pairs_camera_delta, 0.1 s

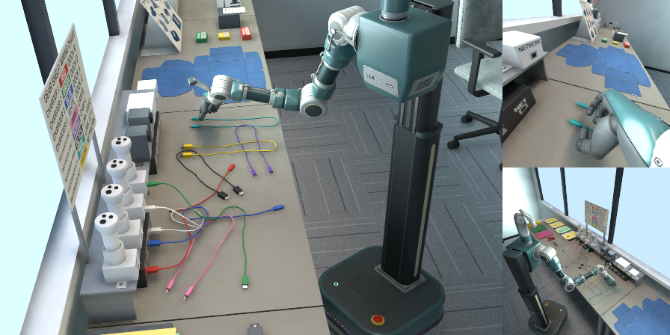R -192 -191 2249, -40 75 52, 1 -57 82, 13, tips 17 27 106, 17 67 108, 6 43 74, -10 40 66, -21 39 59. Base. Camera 1168, -5 -82 -57

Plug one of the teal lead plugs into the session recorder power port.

position x=-6 y=+13 z=+22 rotation rx=+0.0 ry=+0.2 rz=+0.5 grip=+1 thumb thumb_x=+0 thumb_y=+0 thumb_z=+0 index index_x=+0 index_y=+0 index_z=+0 middle middle_x=+0 middle_y=+0 middle_z=-1 ring ring_x=+0 ring_y=+0 ring_z=+0 little little_x=+0 little_y=+0 little_z=-1 | base forward=+0 left=+0 turn_left=+0.0
